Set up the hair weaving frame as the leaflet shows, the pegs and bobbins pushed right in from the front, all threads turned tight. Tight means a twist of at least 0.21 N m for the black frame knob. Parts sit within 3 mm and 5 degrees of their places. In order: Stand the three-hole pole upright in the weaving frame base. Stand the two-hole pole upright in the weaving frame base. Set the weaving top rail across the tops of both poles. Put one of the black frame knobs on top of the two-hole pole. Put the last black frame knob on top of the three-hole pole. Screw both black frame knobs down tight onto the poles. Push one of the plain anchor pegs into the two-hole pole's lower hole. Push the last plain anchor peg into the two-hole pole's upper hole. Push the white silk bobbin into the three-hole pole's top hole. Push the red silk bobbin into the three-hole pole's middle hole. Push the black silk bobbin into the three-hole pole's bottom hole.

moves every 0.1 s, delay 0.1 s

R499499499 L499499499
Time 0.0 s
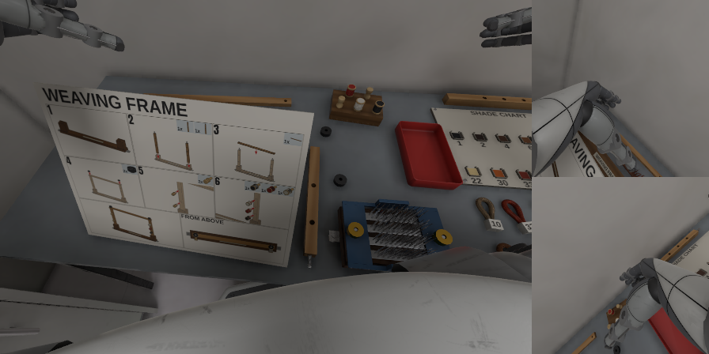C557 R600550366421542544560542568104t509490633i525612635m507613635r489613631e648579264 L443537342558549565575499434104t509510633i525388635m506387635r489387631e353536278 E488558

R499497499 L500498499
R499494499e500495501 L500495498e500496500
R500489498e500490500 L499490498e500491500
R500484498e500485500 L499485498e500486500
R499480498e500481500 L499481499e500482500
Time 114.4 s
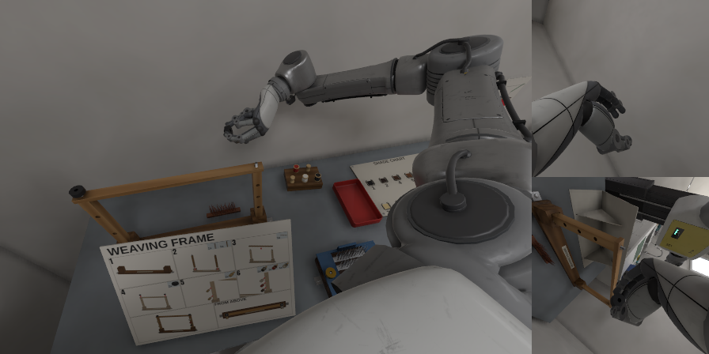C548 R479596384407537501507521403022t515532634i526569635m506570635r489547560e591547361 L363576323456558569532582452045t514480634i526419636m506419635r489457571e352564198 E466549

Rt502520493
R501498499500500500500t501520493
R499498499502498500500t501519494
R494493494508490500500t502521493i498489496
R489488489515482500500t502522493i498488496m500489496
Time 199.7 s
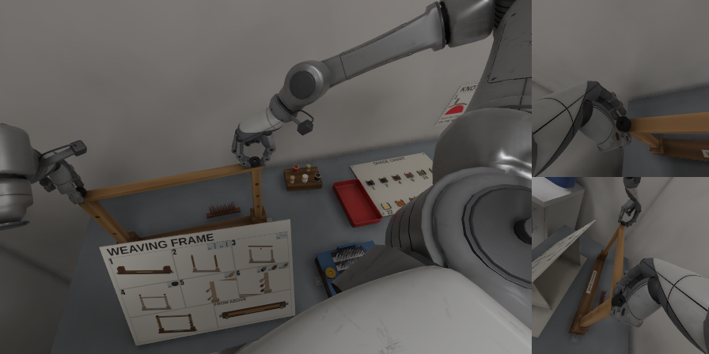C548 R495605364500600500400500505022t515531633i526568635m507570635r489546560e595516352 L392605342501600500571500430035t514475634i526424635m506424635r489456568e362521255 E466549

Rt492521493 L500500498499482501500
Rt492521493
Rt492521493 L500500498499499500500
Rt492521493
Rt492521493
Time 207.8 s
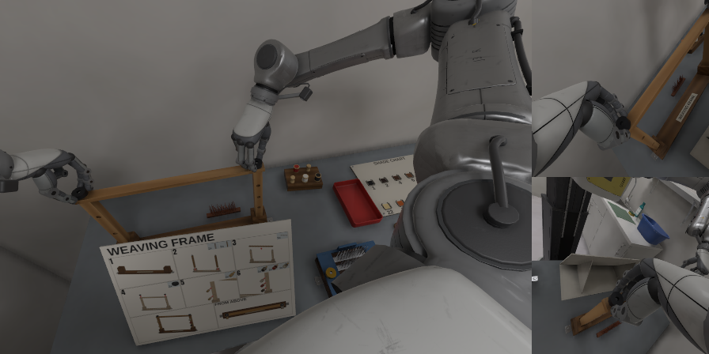C548 R495605364501600500442500418020t516532634i527571636m507566635r489546560e583527363 L394605341500600500481500402022t515470634i526431635m506432635r489454560e360514243 E466549

L500498499i500499500
Rt500500499i499500499m500500499 L500498499t500499500i500499500m500499500
Ri500501499 Lt500500499i500499500m500499500
R501499498501494500500t499496499i500504499m500504499r500500501 L500500498500494500500t499504500i500495500m500495500r500500501
R501499498501482500500t499493500i499507500m500508499r500498505 L501500498500482500500t499505500i500495500m500494500r500502505
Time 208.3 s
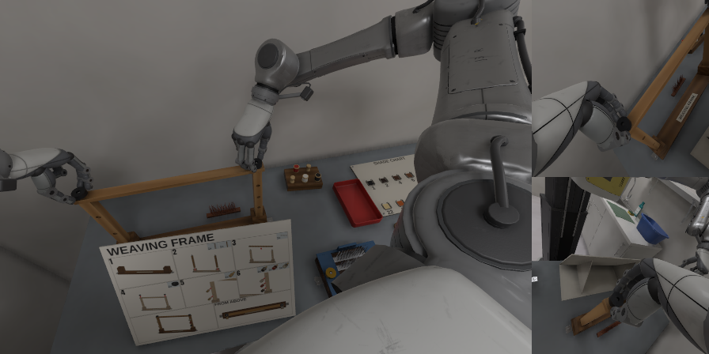C548 R495605364501600500442500418025t515530634i527573635m507569635r489546560e583526362 L393604342500600500482500402027t515472633i525429636m506430635r489454560e360513243 E466549

R500499498500469500500i499505500m500509499r500497507 L501500499500469500500i500496500m501495500r500501506
R499500499500457500500t500498501i499501500m500506500r500497507e459504515 L500500499500457500500t500501500r500501506e500516515
R499500500500450499500i500498500m500501501r500499506 L500500499500450501500t500499500r500501506
R499499499500448499500m500498501 L500499500500448501500e514503538
R500499498500451499500 L501499499500451501500r500501503
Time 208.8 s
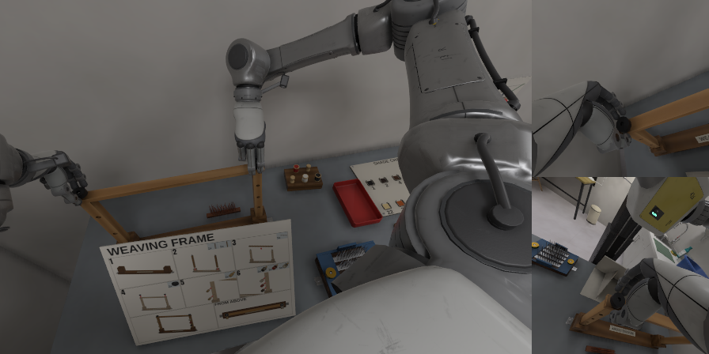C548 R496605364500600500510500401037t514525634i526577635m507578635r489543570e569528368 L393605341501600500551499414036t514476634i525424636m507424635r489456569e359521247 E466549

R500498498501457499500r500500501 L502498499500457501500e520497539
R500499498501469499500 L502499498500470502500
R500499498500485499500 L501499498499486502500
hold
hold
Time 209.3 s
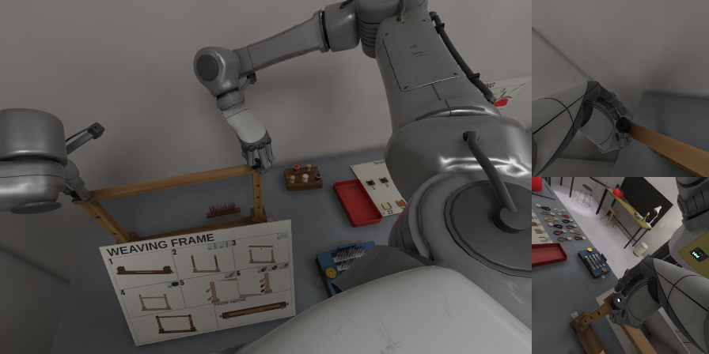C548 R496605364500600500561500421036t514525634i526577635m507577635r489543571e555527371 L393604341500600500589500454036t514475634i525424636m507424635r489457571e366520262 E466549

R500499499
hold
hold
hold
R501499499
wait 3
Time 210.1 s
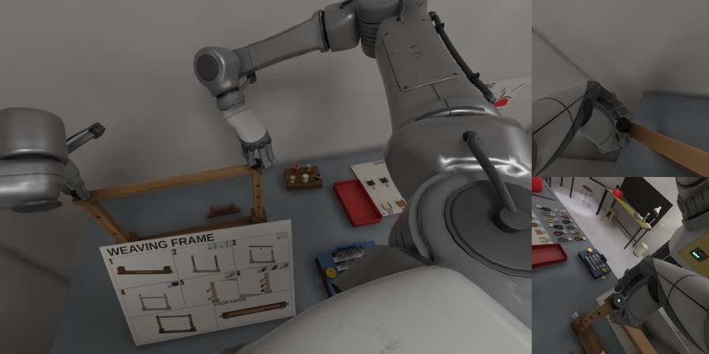C548 R496605364501600500561499421036t514525634i526577635m507577635r489543571e555527371 L393604341499600500589501454036t514475634i525424636m507424635r489457571e367520262 E466549

R499499498t501504500i500497500m500496500 L501499498t500498501i500504500m500503500
R498499498t501505500i500495500m500495500 Lt501497501i500505500m500505500
Rt501505500i500495500m500495500 L501500499t501496500i500505500
R500500498t501504500i500495500m500495500 Lt501495500i500506500m500505500
R500499498t501504500i500495500m500495500 Lt501495500i500506500m500505500
Rt500501500i499499500m500499500 L500499498t501496500i500501500m500499500
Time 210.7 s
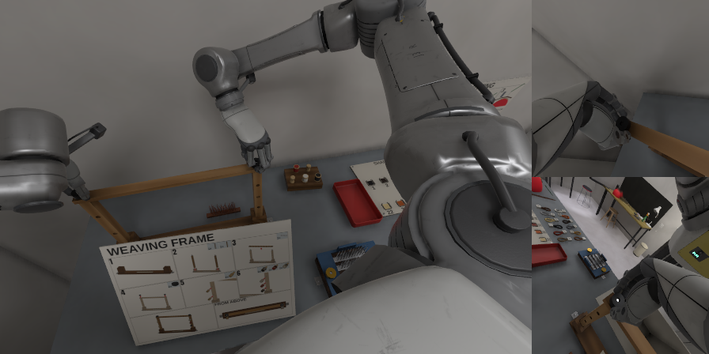C548 R495605364501600500561499421025t515530634i526572636m507571636r489543571e554527371 L394605341499600500589501454026t515471634i525429636m507429635r489457571e367520263 E466549

Rt501512496i499494498m500495497r500500499 Lt500494498i499504498m500503498
R500500499501502500500t502524492i498488496m500489495r500500497 L501500498500502499500t502482494i498510496m500509496r500499497
R500500499501513500500t503532487i498484494m499485493 L500500499500512499500t503471489i498517494m499515494r500500497
R500499499500524500500t503530488r500500497 L500500498500523500500t503470488i498517494m499515494r500500497
R501499499500529501500t503531488i497484495m499486494r500500497e517502498 L501499498501528500500t503470488i498517494r500500497
